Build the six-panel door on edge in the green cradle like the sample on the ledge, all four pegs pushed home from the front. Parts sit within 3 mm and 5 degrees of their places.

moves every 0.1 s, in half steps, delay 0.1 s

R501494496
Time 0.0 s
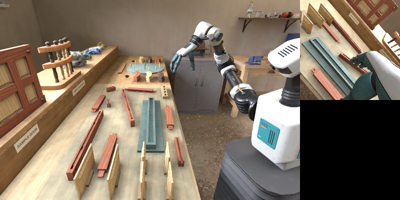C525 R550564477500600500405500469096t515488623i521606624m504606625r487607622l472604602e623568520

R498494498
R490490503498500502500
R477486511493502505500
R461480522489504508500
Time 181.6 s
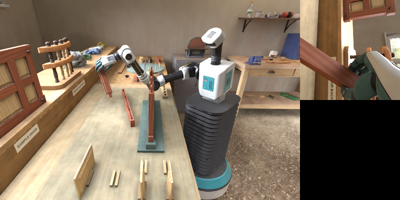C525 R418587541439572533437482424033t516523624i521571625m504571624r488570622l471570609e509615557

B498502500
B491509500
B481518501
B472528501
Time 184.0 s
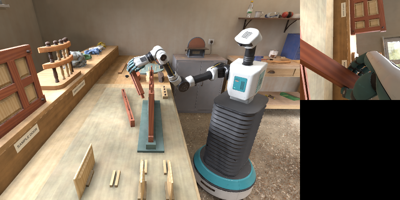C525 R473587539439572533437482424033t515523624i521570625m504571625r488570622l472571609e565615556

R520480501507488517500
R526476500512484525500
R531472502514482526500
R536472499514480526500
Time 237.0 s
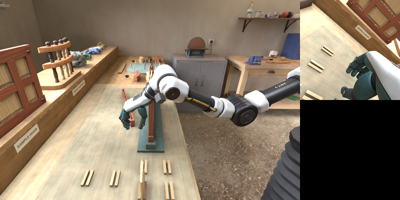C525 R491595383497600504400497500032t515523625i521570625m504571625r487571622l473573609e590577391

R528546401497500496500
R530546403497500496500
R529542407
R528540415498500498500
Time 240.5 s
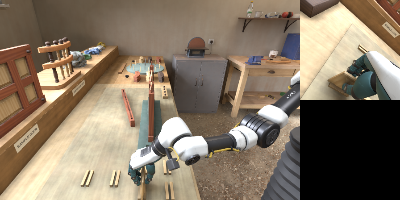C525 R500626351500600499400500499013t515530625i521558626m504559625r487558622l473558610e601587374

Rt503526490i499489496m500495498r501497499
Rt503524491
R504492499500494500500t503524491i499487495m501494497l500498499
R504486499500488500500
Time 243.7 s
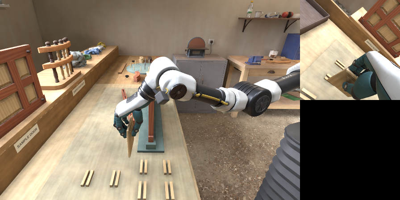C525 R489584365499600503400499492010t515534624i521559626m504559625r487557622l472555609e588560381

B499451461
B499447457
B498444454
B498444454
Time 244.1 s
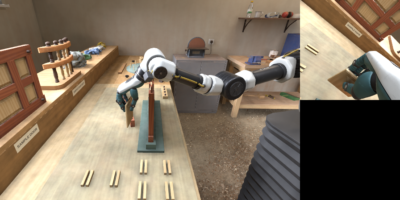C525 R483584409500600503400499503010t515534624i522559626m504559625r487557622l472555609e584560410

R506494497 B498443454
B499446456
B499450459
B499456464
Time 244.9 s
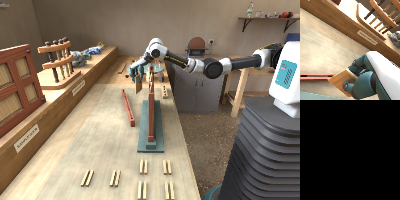C525 R486584487500600503403499525010t515534624i522559626m504559625r487557622l472555609e585560469

hold
hold
hold
hold
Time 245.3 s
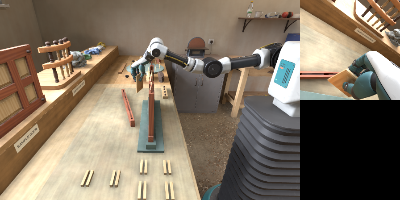C525 R487584490500600503403499526010t515534624i522559626m504559625r487557622l472555609e586560473

hold
hold
hold
hold
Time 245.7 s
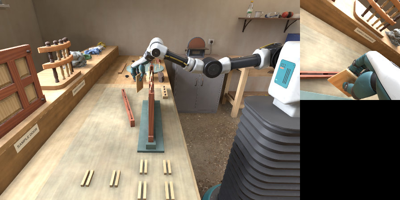C525 R487584491500600503403499526010t515534624i522559626m504559625r487557622l472555609e586560473

hold
hold
R507468505500496502500
R514440512499490504500
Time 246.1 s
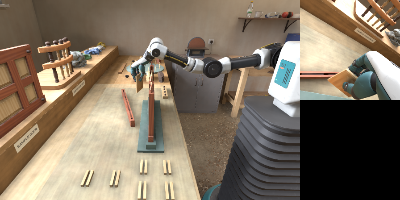C525 R487583491500600503403499525010t515534624i522559626m504559625r487557622l472555609e586559474

R523416521499484504500
R532410524498482502500
R534400525501480504500
R534400525501480506500
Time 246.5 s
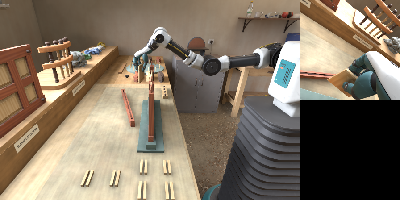C525 R491568496497600502401497515010t515534624i522559626m504559625r487557622l472555609e585558477

R530402526501478510500
R530400528500476512500
R535408531499476510500
R542418534501476504500m501495498r500496498
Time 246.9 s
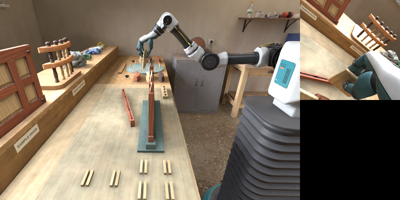C525 R497546502489599501401489497010t515534624i522559626m504559625r487557622l472555609e585551486

R549452529501480492500
R548484521501486482500
R534512509502494484500
R514524500501498492500
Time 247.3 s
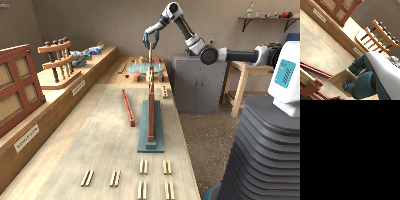C525 R506541508497600501401497486010t515534624i522559626m505559625r487556621l472555609e585546491

R506520497
hold
hold
hold
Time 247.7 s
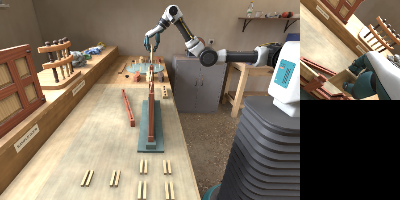C525 R506544508498600501401498486010t515534624i522559626m505559625r487556621l472555609e585549491

hold
R501498496500500498500
R499500496498502498500
R502504498
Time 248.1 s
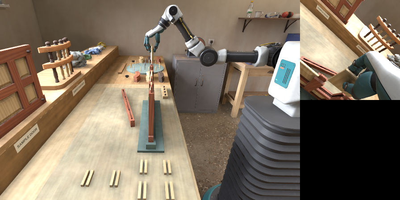C525 R506545508499600501401499486010t515534624i522559626m505559625r487556621l472555609e585549491

R504508497
R504508497
R504508497
R504506497
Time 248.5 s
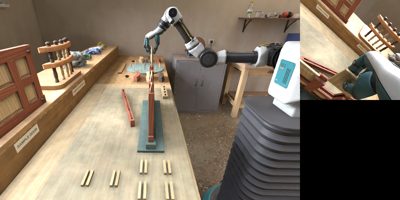C525 R506547508499600500401499487010t515534624i522559626m505559625r487556621l472555609e585550491

R502508498
R502508498
R504508497
R504508497
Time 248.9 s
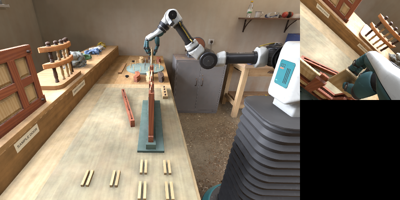C525 R506549508499600500401499487010t515534624i522559626m505559625r487556621l472555609e586553491

R504506497
R504508497
R504508497
R501508496
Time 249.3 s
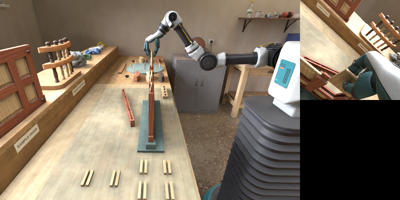C525 R506552508499600500401499487010t515534624i522559626m505559625r487556621l472555609e586556492

R501506496
R504508497
R504508497
R504508497
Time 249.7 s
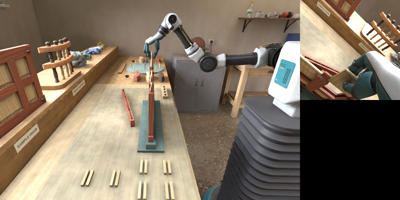C525 R506554508499600500401499487010t515534624i522559626m505559625r487556621l472555609e586557492

R504506497
hold
hold
hold
R502518498
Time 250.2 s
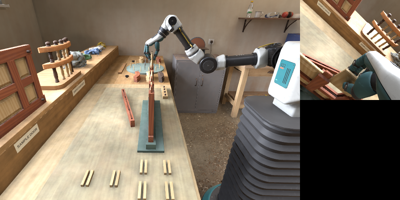C525 R506556508499600500401499487010t515534624i522559626m505559625r487556621l472555609e587559492

R501542496
R501556496502498500500
R502554498
R504554497
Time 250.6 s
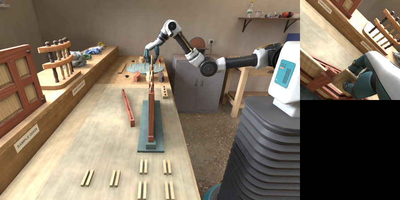C525 R506564508499600501401499486010t515534624i522559626m505559625r487556621l472555609e588565492

R504552497
R504546497i499485494r501497499
R502538498
R501522496
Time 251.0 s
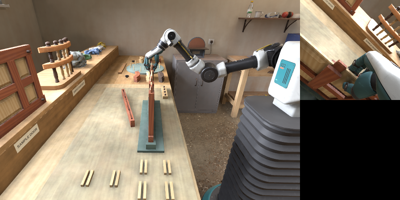C525 R506575508499600501401499486010t515534624i522559626m505559625r487556621l472555609e591573493

hold
hold
R504498497
hold
hold
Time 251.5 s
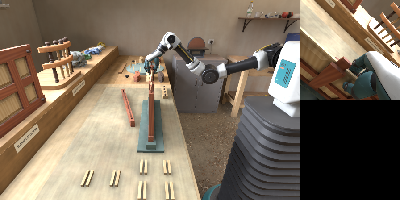C525 R506578508499600501401499486010t515533624i522559626m505559625r487557621l472555609e592575493

hold
Rt500511497i499493498m500498499r500498499
Rt501500500i500499500m500499500r500499500
Rt500498500i500502500m500502500r500502500l500502500
Rt500496500i500504500m500504500r500505500l500505500
R502498498t500493500i500509500m500509500r500507500l500512500
Ri499508500r500510500
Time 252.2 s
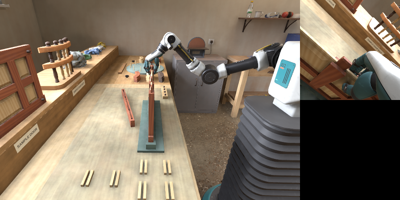C525 R506578508499600501401499486019t515529625i522563626m505563625r487561621l472560609e592575493

Rt500497500i499505500r500507500l500509500
Rl500505500
Rm499500500
hold
R502484498
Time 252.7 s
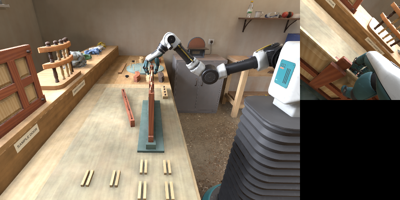C525 R506578508499600501401499486027t515526625i521568626m504568625r487568622l472570609e592575493

R502462498
R504442497
R504434497
R504436497t500494500i500506500m500507500r500507500l500507500
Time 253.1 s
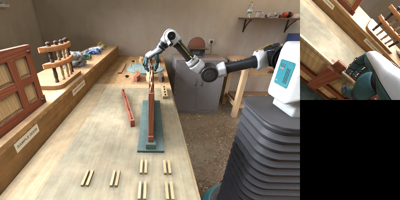C525 R506572508499600501401499486027t515526625i521568626m504568625r487568622l472570609e590571493

R502440498498498500500
R500454502490496499500t500494500
R499468506478494501500
R501480510472494500500
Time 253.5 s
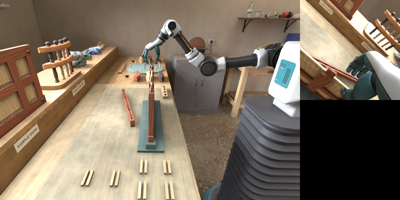C525 R506561508499600498401499485038t515520625i521573626m504574625r487574622l472576609e588562493

R502486512467492499500
R501486510468492501500
R501488506472494502500
R502488502480496501500
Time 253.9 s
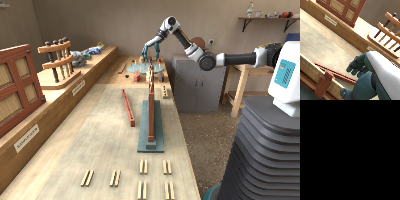C525 R506558510500597476402495480040t515519625i521574626m504575625r487575622l472577609e589557502

hold
R504496497
hold
hold
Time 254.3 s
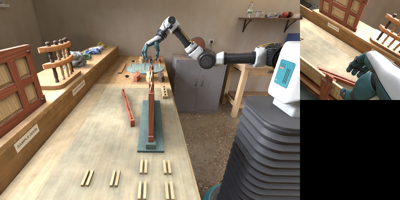C525 R505557510501595468403493479040t515519625i521574626m504575625r487575622l472577609e590556504

hold
hold
R504498497
hold
R504498497
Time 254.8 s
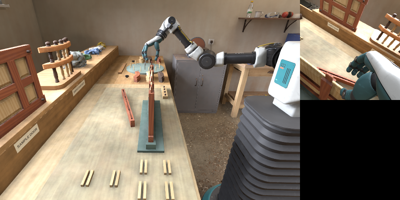C525 R506557510501595468403493479040t515519625i521574626m504575625r487575622l472577609e590556505

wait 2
B502497501
B507490506
B515480513
B524469519
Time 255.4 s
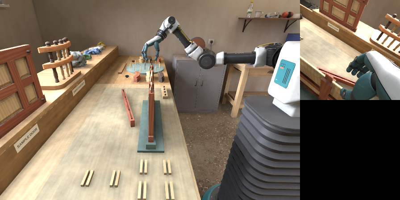C525 R504557510501595468403493477040t515519625i521574626m504575625r487575622l472577609e586556507

B531460524
B536453528
B538450530
B540448531
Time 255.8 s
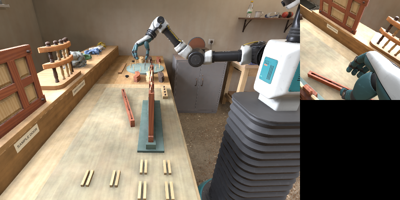C525 R484558516503595468405493471040t515519625i521574626m504575625r487575622l472577609e566556519

B539450531
B535455528
B530461524
B524469519
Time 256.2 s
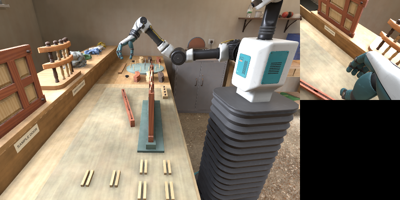C525 R463558520506595468407493463040t515519625i521574626m504575625r487575622l472577609e548556527

B516479513
B508489507
hold
hold
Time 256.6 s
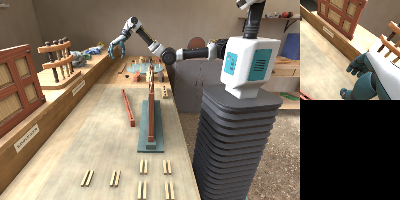C525 R452558521507595469409494459040t515519625i521574626m504575625r487575622l472577609e537557532

hold
hold
hold
R501526508493496495500
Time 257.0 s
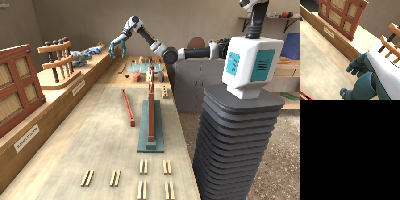C525 R454557519507595469409493459040t515519625i521574626m504575625r487575622l472577609e537556532

R509552509487494492500
R516578512480494487500
R516590514476494485500
R516598514476496485500
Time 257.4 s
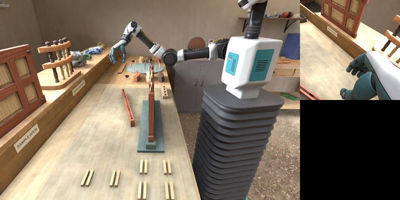C525 R455569522515590459410495457040t515519625i521574626m504575625r487575622l472577609e539564538

R514598510478498489500
R513600506482502490500
R511598504484504490500
R510598502486508490500
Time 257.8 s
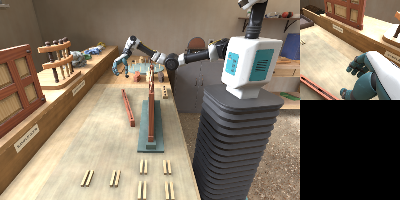C525 R457588524522582448410496456040t515519625i521574626m504575625r487575622l472577609e543571543

R512598500489510492500
R512600500491510493500
R512598500491512493500
R512596498491514493500
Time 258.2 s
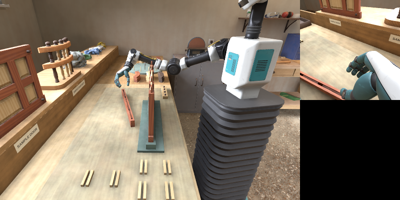C525 R459611524524575439407499463040t515519625i521574626m504575625r487575622l472577609e548581545

R512590496491514495500
R510570497493512497500
R508550499496510499500
R506524499
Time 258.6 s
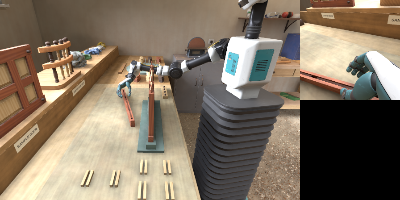C525 R460627524521571433404500471040t515519625i521574626m504575625r487575622l472577609e550585545

hold
hold
R504494497
hold
R508502487
